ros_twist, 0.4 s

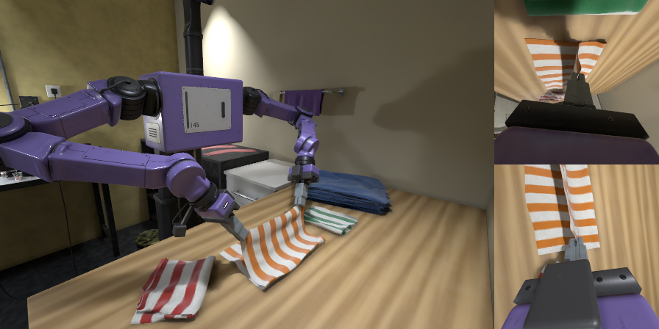R 445 -129 921, 28 55 -79, 94 0 33, 2. L 443 135 921, 28 -54 -79, 94 0 33, 2. Base. Camera 806 -462 1230, -69 67 -26, 70 72 1

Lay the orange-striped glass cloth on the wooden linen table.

right_twist: {linear: {x: -0.025, y: 0.000, z: -0.027}, angular: {x: 0.00, y: -0.05, z: 0.00}}
right_gripper: {position: 0.003}
left_twist: {linear: {x: -0.028, y: 0.000, z: -0.030}, angular: {x: 0.00, y: -0.07, z: 0.00}}
left_gripper: {position: 0.003}
cmd_vel: {linear: {x: 0.000, y: 0.000}, angular: {z: 0.000}}
